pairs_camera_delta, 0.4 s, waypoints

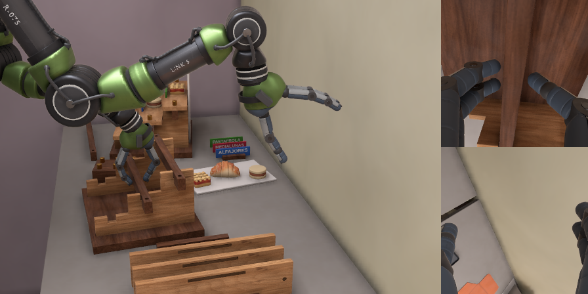R 169 -33 1115, 76 60 25, 65 -71 -27, 126, tips 0 -75 146, 12 74 147, -12 74 147. L -224 81 1529, -4 93 35, 95 -7 30, 30, tips 0 24 145, 12 -24 147, -12 -23 147. Base. Camera 753, 0 -93 -37

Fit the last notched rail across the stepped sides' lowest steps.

R: index index_x=+0 index_y=+0 index_z=+0 middle middle_x=+0 middle_y=+0 middle_z=+0 | L: position x=+0 y=-31 z=-7 rotation rx=+0.5 ry=+0.3 rz=-0.8 grip=+5 thumb thumb_x=+0 thumb_y=+3 thumb_z=+1 index index_x=+0 index_y=-2 index_z=+0 middle middle_x=+0 middle_y=-3 middle_z=+0 | base forward=+0 left=+0 turn_left=+0.0
